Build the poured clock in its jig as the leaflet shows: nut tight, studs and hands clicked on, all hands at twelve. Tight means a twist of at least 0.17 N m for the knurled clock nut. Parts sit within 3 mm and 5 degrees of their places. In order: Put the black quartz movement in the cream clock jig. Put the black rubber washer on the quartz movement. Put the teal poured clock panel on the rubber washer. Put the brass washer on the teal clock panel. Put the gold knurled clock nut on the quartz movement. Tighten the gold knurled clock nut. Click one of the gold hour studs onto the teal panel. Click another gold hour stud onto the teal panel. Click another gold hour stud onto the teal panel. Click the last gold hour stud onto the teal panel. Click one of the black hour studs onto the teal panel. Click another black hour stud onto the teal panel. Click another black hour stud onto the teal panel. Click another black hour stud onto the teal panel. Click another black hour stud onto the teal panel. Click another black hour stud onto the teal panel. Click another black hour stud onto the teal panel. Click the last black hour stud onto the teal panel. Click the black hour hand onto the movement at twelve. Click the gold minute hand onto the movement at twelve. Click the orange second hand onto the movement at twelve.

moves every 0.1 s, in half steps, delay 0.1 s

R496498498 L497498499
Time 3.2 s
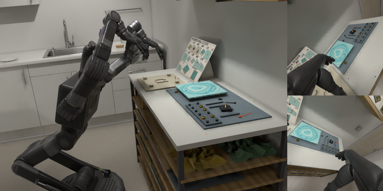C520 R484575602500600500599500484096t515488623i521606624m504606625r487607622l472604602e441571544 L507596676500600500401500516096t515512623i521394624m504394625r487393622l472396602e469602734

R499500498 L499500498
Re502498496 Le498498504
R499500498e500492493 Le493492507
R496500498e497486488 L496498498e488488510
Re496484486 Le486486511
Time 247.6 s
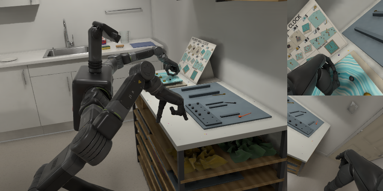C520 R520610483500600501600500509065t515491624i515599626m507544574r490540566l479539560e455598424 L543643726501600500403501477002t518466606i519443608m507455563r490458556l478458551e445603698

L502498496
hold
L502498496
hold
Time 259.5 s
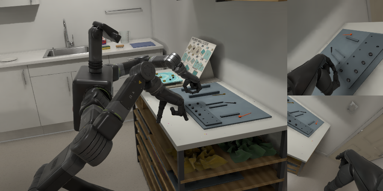C520 R520610483500600501600500509065t515491624i515599626m507544574r490540566l479539560e455598424 L558636614501600500400501502002t517466606i518443608m506455563r490457557l478458551e488603678

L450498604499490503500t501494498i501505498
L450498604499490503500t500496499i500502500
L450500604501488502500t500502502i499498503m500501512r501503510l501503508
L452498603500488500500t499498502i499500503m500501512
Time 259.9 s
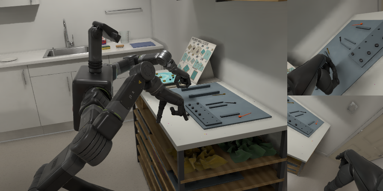C520 R520610483500600501600500509065t515491624i515599626m507544574r490540566l479539560e455598424 L548636636500600500400500493000t518461604i520449605m506455563r489457556l478458551e469603691

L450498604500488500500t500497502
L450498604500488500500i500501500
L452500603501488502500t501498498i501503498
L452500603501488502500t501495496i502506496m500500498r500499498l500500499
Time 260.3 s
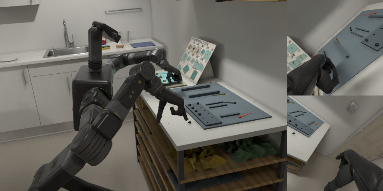C520 R520610483500600501600500509065t515491624i515599626m507544574r490540566l479539560e455598424 L537636658501600500401501485000t517460607i519448609m506457574r490460566l479461559e448602697

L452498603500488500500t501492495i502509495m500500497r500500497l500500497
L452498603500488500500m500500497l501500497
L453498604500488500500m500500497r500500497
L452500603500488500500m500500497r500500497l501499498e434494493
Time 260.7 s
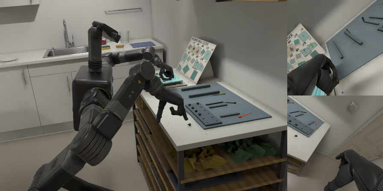C520 R520610483500600501600500509065t515491624i515599626m507544574r490540566l479539560e455598424 L527636680500600500403500476000t517459606i519449607m506456572r491460564l479461557e429599698

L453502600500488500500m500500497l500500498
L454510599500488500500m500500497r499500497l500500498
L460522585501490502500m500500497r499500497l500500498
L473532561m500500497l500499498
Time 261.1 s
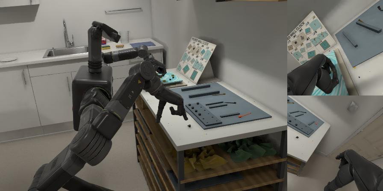C520 R520610483500600501600500509065t515491624i515599626m507544574r490540566l479539560e455598424 L517637701501600499405500468000t517459606i519450608m506456568r491460561l479461554e416598696

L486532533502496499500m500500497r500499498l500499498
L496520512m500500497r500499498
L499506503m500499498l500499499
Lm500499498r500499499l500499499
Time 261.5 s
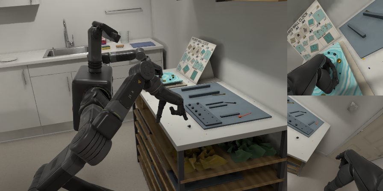C520 R520610483500600501600500509065t515491624i515599626m507544574r490540566l479539560e455598424 L513643711501600500407501464000t517459606i519450608m507456564r490460558l479460552e412597695

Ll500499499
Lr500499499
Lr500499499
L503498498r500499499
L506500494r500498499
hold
